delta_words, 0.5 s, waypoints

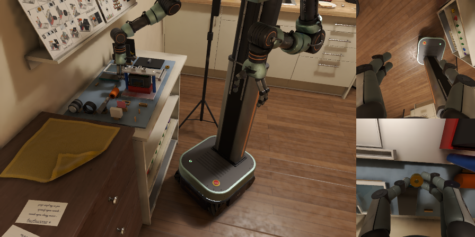R -295 735 1272, 0 100 0, -8 0 -100, 20, tips 0 -19 145, 12 19 146, -12 18 146. L 280 535 802, 0 100 0, -66 0 75, 100, tips 0 60 146, 12 -58 147, -12 -58 147. Base. Camera 789, 2 63 77, 100 -2 0

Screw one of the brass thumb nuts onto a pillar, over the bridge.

R right 11 up 81 away 16 ccw 50 tipright 1 close 15t500511496i500490497m500492498 L away 1 tipaway 0 open 1t500499500i500500500m500500500 B500500500
